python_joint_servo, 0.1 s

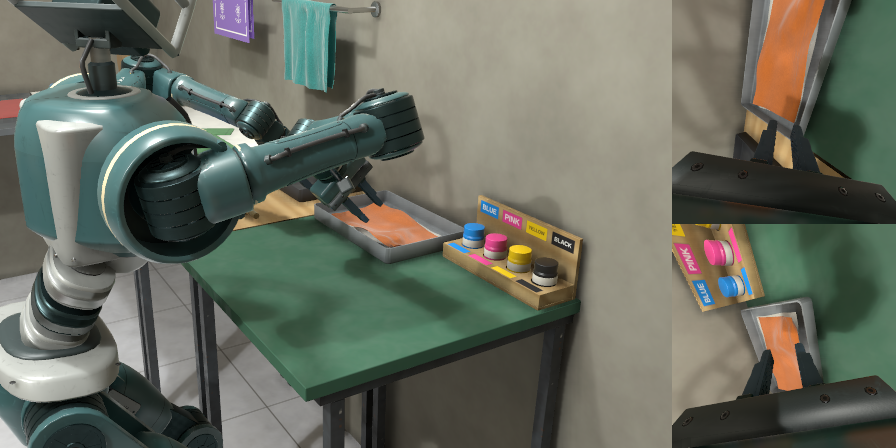R joints 102 9 -108 101 -124 77 13, 516 27 901, 67 -1 -74, -74 2 -67, 31. L joints 101 58 -109 123 48 -63 -12, 513 220 898, 67 -2 -75, -75 0 -67, 20. Torso joints 309. Base. Camera -236 -1079 1387, 49 79 -36, 85 -52 0
right.servo_j([1.788, 0.154, -1.883, 1.769, -2.163, 1.338, 0.223])
right.gripper.move(0.031)
left.servo_j([1.762, 1.008, -1.902, 2.149, 0.842, -1.108, -0.214])
left.gripper.move(0.020)
torso.move(0.309)
base.move(0.000, 0.000, 0.000)

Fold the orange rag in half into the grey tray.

right.servo_j([1.844, 0.160, -1.831, 1.893, -2.109, 1.431, 0.286])
right.gripper.move(0.070)
left.servo_j([1.828, 1.087, -1.872, 2.296, 0.898, -1.198, -0.208])
left.gripper.move(0.060)
